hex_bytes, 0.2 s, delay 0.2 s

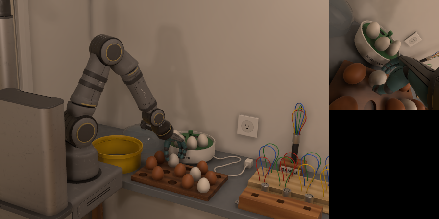R 58 807 1758, 0 100 0, 82 0 57, 45, tips 13 11 104, 18 69 106, 3 69 105. Base. Camera 1701, 1 33 94, 100 -3 0

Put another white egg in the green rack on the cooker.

8008008008008008009518017F98008007E98008007DD800800800800
